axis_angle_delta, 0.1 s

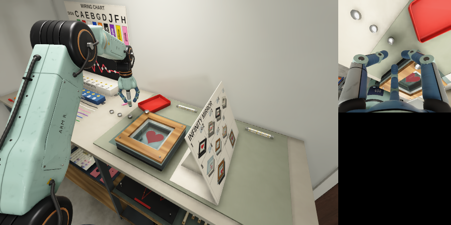R 576 -103 967, -1 -1 -100, -37 -93 1, 35, tips 0 -25 146, 22 13 146, -22 13 146. Base. Camera -147 -245 1445, 79 -8 -61, -7 -100 3

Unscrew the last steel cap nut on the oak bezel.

position: -1.5 -3.3 1.6; rotation: -0.02 0.00 -1.00 27.0; thumb: 0.0 -0.1 0.0; index: 0.0 0.0 0.0; middle: 0.0 0.0 0.0
base: 0.0 0.0 0.0
